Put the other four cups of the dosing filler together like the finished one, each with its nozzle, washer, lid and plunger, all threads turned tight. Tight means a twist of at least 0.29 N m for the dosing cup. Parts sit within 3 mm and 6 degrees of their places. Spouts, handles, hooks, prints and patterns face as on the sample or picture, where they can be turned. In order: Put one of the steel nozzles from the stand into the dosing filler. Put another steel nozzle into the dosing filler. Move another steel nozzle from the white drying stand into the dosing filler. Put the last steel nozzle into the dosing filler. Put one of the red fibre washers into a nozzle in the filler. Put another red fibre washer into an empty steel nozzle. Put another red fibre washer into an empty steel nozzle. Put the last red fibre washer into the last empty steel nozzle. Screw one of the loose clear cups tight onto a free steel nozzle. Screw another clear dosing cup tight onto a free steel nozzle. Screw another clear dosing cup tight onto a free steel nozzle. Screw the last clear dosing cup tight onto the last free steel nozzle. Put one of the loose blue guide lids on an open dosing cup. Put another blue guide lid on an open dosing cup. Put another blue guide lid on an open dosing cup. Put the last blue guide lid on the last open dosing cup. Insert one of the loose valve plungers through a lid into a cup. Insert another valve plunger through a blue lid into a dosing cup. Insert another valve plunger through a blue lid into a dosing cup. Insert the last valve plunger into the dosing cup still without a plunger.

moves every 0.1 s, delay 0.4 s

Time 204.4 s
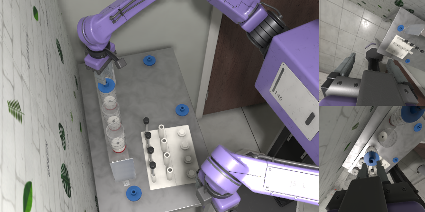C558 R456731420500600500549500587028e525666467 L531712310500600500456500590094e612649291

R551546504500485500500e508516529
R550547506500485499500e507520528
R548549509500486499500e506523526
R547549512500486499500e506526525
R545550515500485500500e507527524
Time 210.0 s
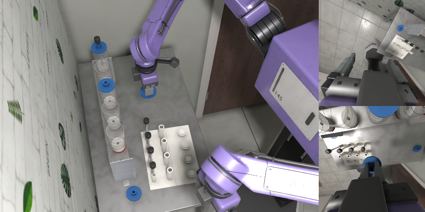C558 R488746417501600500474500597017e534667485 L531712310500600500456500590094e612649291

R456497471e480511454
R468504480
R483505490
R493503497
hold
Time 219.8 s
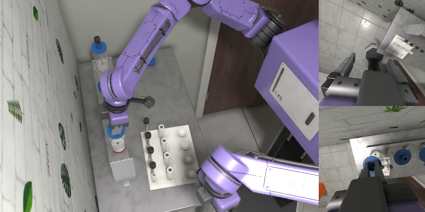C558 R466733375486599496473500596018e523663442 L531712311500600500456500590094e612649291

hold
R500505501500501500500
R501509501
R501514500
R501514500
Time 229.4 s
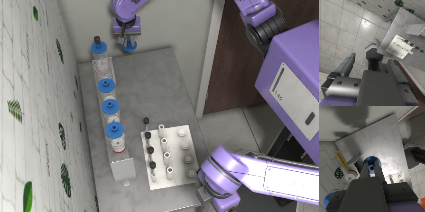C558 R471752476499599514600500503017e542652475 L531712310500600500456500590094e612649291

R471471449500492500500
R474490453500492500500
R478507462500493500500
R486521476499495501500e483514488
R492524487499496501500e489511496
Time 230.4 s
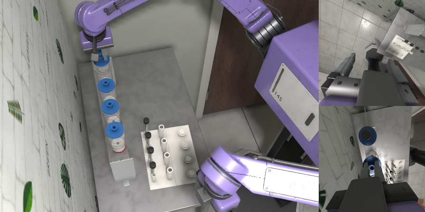C558 R451733441497599514597500525017e530655455 L531712310500600500456500590094e612649291

R501504500
R502509501
R502513501
R501514501
R500514500
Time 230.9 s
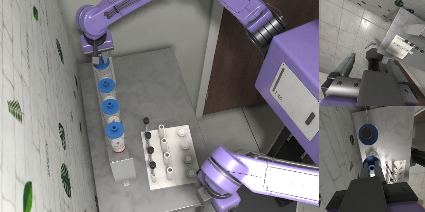C558 R450735441496599513597500526017e530655455 L531712310500600500456500590094e612649291

R500513500
R500514500
R500513500
R500508500
R500503501500500499511
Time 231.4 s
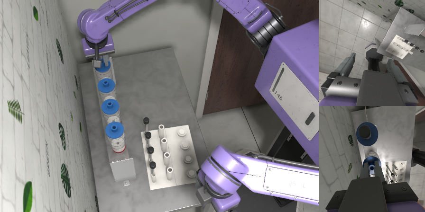C558 R451739441496599513597500526017e529656455 L531712310500600500456500590094e612649291

R500501501
hold
hold
hold
hold
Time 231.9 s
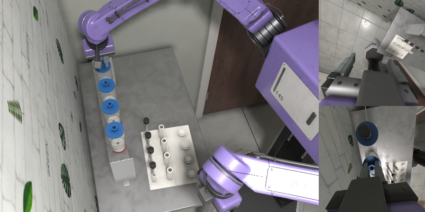C558 R451740441495599513597501526018e528656454 L531712310500600500456500590094e612649291

hold
R500493500
R501485499
R504477496500498500500e508493504
R510474491499496499500
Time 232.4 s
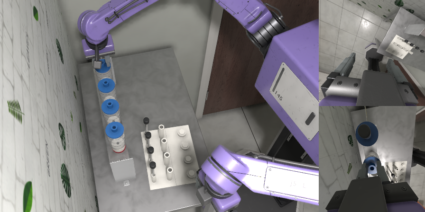C558 R451740441496599513597500526028e529656454 L531712310500600500456500590094e612649291

R522475481498493498500
R534481471498490498506
R542494464498488498500
R545508461497487498500e518484502
R544523462497487497500e511491502
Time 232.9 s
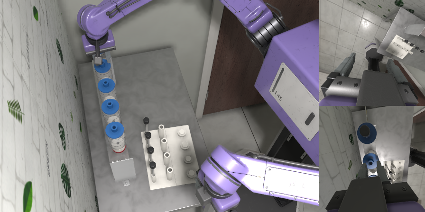C558 R453733439496599513596500529028e531654455 L531712310500600500456500590094e612649291

R541534464497487497500e504497501
R537542469497487497500e497502498
R533547471496487498500e492506497
R530551474496487498500e487510495
R527553477496487498500e483513492
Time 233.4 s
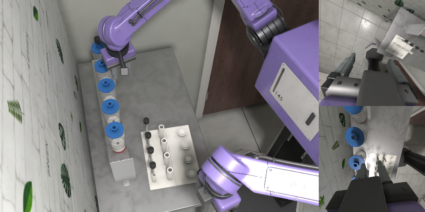C558 R470734424497600508589499545034e539646456 L531712310500600500456500590094e612649291

R523554481497487498500e480517490
R518553484497488499500e480519489
R513543489497491499500
R508531493497494500500
R504516497498496500500
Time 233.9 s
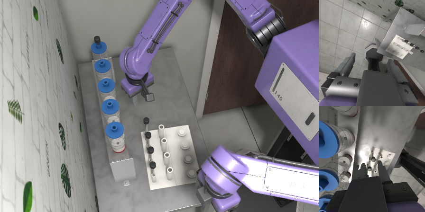C558 R482753413499600504580498561034e536649454 L531712310500600500456500590094e612649291

hold
R500501500
hold
hold
hold
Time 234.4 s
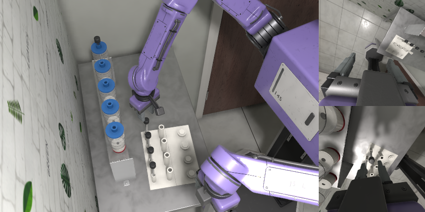C558 R488771408500600500571500571034e529655450 L531712310500600500456500590094e612649291

R500507500
R500515499
R500524499500501501500
R500528499
R500528500
R500526500
R500518500e491512497
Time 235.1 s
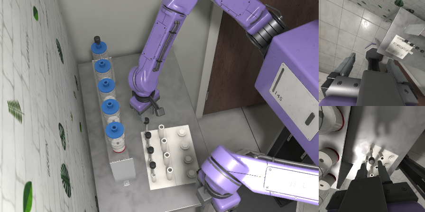C558 R488773408500600500570500571034e528657449 L531712310500600500456500590094e612649291

R500511500e494508501
Re497503503
hold
hold
R500500500499500500483
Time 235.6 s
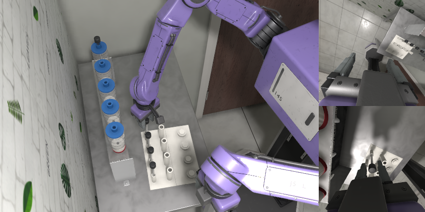C558 R488784407499600500571501571034e523662444 L531712310500600500456500590094e612649291

hold
R500500500
hold
hold
hold
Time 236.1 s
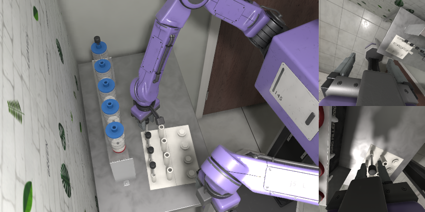C558 R488785407499600500571501571022e522663445 L531712310500600500456500590094e612649291

R500493500
R500484500
R500467500
R500453501
R496442504
R493438508e524477526
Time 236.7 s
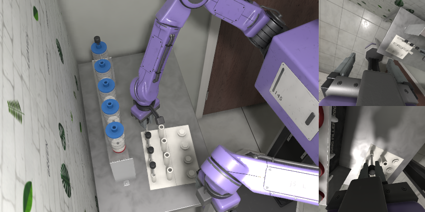C558 R488785407499600499571501571020e523663445 L531712310500600500456500590094e612649291

R487437514e523481529
R482436518501500499500e522486529
R478437522
R477438524
R475439526
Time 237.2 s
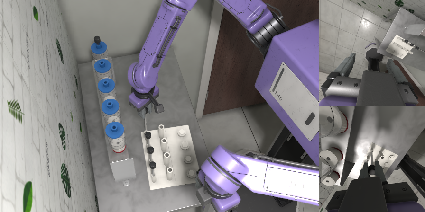C558 R487765408499600499571502571020e531653452 L531712310500600500456500590094e612649291

R474440527e511496515
R472442529e506499512
R470444531e502501508
R468446533e498502503
R467448534e494504498
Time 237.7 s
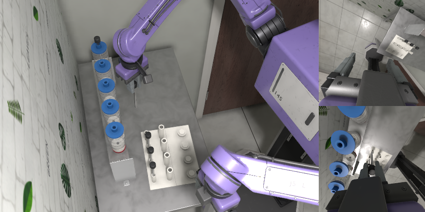C558 R478738418499600499571501571020e540648463 L531712310500600500456500590094e612649291

R466452535e489507495
R466457535e485510492
R471468530
R478480523
R487491513
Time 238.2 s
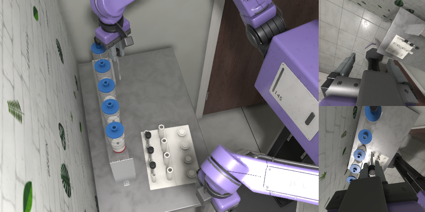C558 R467716430500600499571501571020e541648466 L531712310500600500456500590094e612649291

R494496506
hold
hold
hold
R497501496500499500500
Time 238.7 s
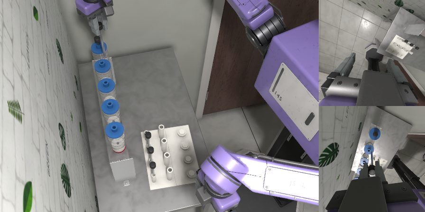C558 R454701443500600499571501571020e535652464 L531712310500600500456500590094e612649291

R495502493
R493503491
R494504492499500499500
R496505495
R499508498
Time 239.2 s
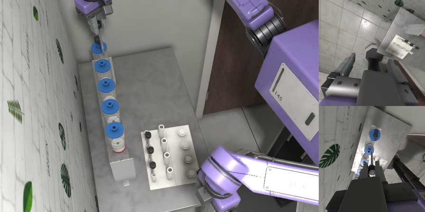C558 R454700444500600500571500571020e535652463 L531712310500600500456500590094e612649291

R500511500
R500514500
R500516500
R500515500
R501511500
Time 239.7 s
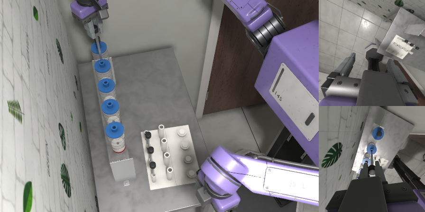C558 R451702440501600499570500571020e532654460 L531712310500600500456500590094e612649291

hold
hold
hold
hold
hold
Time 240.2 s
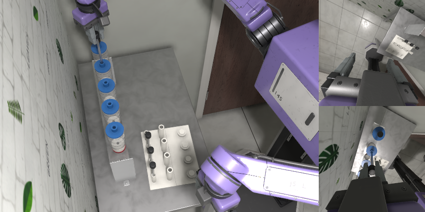C558 R451708441501600499570500571020e532655462 L531712310500600500456500590094e612649291

R500509500
R500520500
R500536500e496507508
R500547500e494509509
R500551500e493511509
R500548500
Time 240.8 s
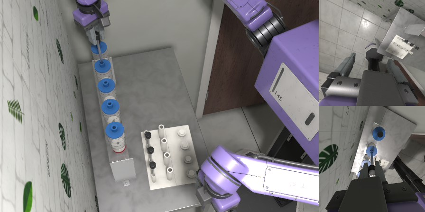C558 R451709441500600499570501571020e532655462 L531712310500600500456500590094e612649291

R500538500
R501528500
R501517500
R501509500500500500510
hold
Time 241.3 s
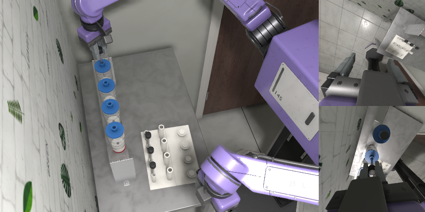C558 R451728441501600499570500571020e530658465 L531712310500600500456500590094e612649291

R500501500
hold
R500500500
hold
hold
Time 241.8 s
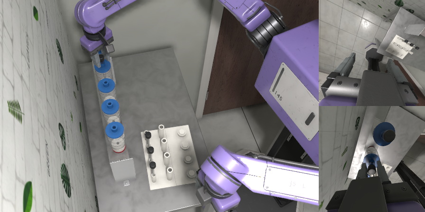C558 R451736441501600499570500571030e528660465 L531712310500600500456500590094e612649291

hold
R500493500
R500486500
R500476499
R503471498500499500500
R509475490500496500500e509490501
R518484479500492500504e511489502
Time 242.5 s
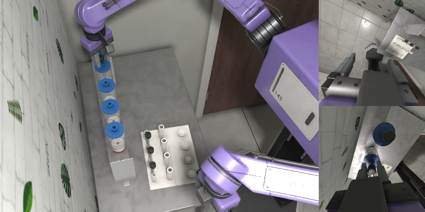C558 R451736441501600499570500571030e528660465 L531712310500600500456500590094e612649291

R528498466500488500500e512488501
R536508457500484500500e512487499
R540518453500482500500e510489498
R541525453500481500500e506493496
R539532455500481500500e501497493
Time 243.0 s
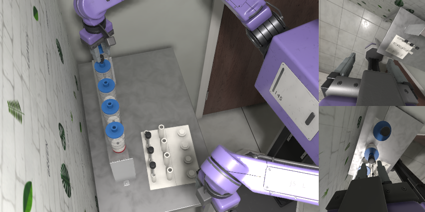C558 R453726438500600499567501574034e531656465 L531712310500600500456500590094e612649291

R537536457500481500500e497500490
R535540459500482500500e492503487
R534544460500482500500
R532547463500481500500
R530550466500481500500
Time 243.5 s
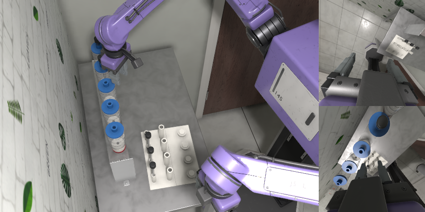C558 R469734418500600500546500589034e535652463 L531712310500600500456500590094e612649291

R527552469500482500500e482516477
R523552474499483500500
R516544482499486500500
R509532489499490500500
R504518495
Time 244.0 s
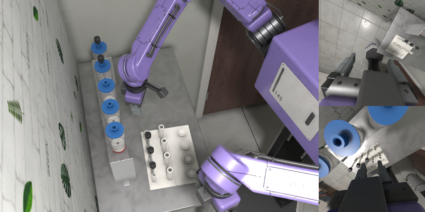C558 R484753401500600501519499598034e530654455 L531712310500600500456500590094e612649291

R501507498500498500500
hold
hold
hold
R499507500
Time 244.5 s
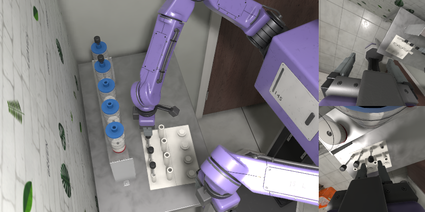C558 R490770393500600500500500600034e524661448 L531712310500600500456500590094e612649291

R498515499
R499524499
R499528499
R499528499e491515491
R499526500e491515492
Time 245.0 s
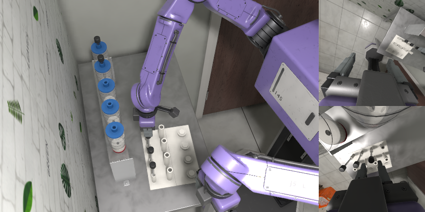C558 R490772393500600500500500600034e524661447 L531712310500600500456500590094e612649291

R500519500e494511495
R500511500e497506497
hold
hold
hold
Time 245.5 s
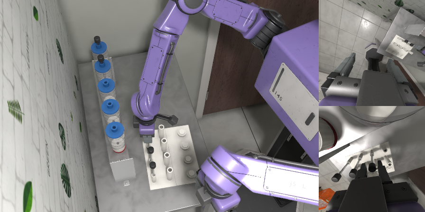C558 R490783393500600501500499600034e520667443 L531712310500600500456500590094e612649291

R500500500500500500484
hold
hold
hold
hold
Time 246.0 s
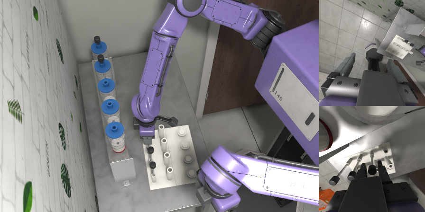C558 R490785393500600501500499600033e519669442 L531712310500600500456500590094e612649291

hold
R500494501
R500485501
R500469500
R500455500e513478516
R497444502e516475521
R494439505e517477524
R488438508e517480524
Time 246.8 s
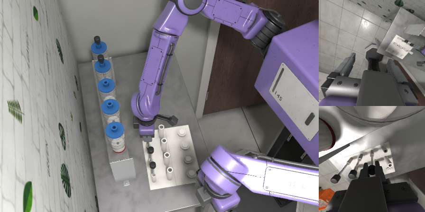C558 R490782393500600500500500600020e520668443 L531712310500600500456500590094e612649291

R483438511e517483523
R479438513e515486520
R477438514e514488517
R476439515e512491514
R475440516
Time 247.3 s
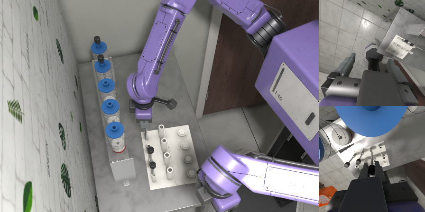C558 R487758395500600500500500600020e527658451 L531712310500600500456500590094e612649291

R473442518
R471443519
R469445520500500500500
R467446521e497501496
R465450523
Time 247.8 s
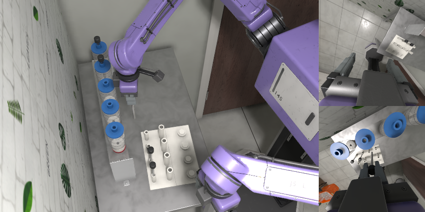C558 R477731401500600500500500600020e533653459 L531712310500600500456500590094e612649291

R464456523500500500500
R469467520
R477479515
R488490508
R495496503
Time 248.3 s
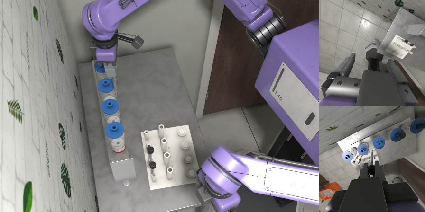C558 R463707410500600500500500600020e533652458 L531712310500600500456500590094e612649291

hold
hold
hold
R500501505
R500501510
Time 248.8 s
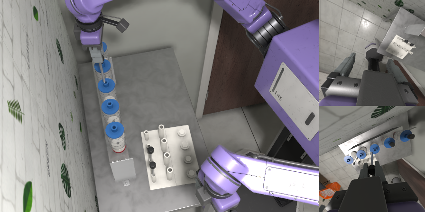C558 R456700415501600500500500600020e530655453 L531712310500600500456500590094e612649291

R500502512
R501503511499499500500
R501506507
R500509504
R500511501
R500514500
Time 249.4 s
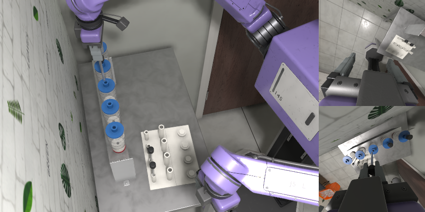C558 R456700418500600500500500600020e530654455 L531712310500600500456500590094e612649291

R500515500
R501516500
R501511500
hold
hold
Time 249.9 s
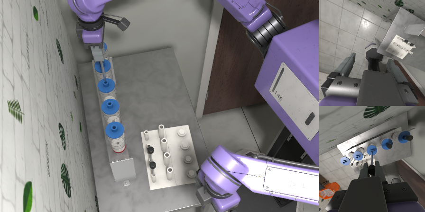C558 R456704420500600499499501600020e530655458 L531712310500600500456500590094e612649291

hold
R500509500
R500520500500501500500e496507505
R500536500e494510508
R500547500e492513509
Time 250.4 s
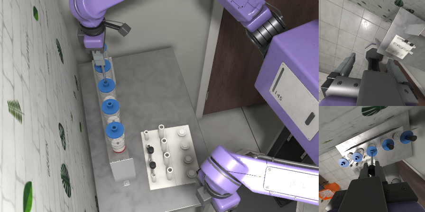C558 R456709420500600499499501600020e530656459 L531712310500600500456500590094e612649291

R500551500
R500547500
R500538500
R501528500
R501517500
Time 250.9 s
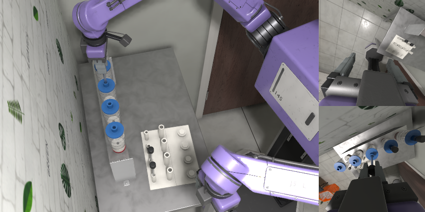C558 R456721420500600499500501600020e529658461 L531712310500600500456500590094e612649291

R501509500500500500510
hold
hold
R500500500
hold
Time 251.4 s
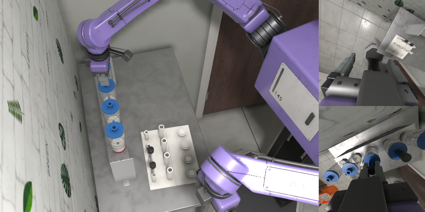C558 R456735420500600499500501600020e526662462 L531712310500600500456500590094e612649291

hold
hold
hold
hold
R500494500
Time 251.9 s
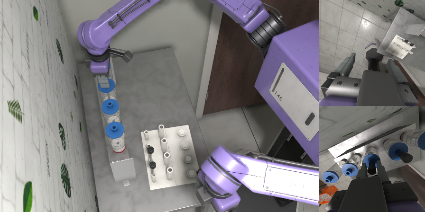C558 R456736420500600499500501600030e526662462 L531712310500600500456500590094e612649291

R500487500
R500477500
R502471498e505493500
R509472491500499500500
R517479482500497500504
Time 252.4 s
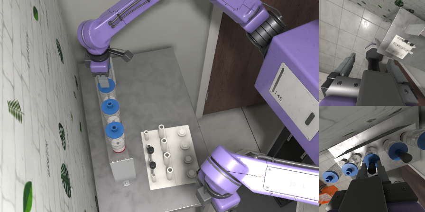C558 R456735420500600499500501600030e526662462 L531712310500600500456500590094e612649291

R528492470500495500500
R535505461500494500500
R539518457500494500500e504492491
R539528458500494500500e500496489
R536536461500494500500e497500487
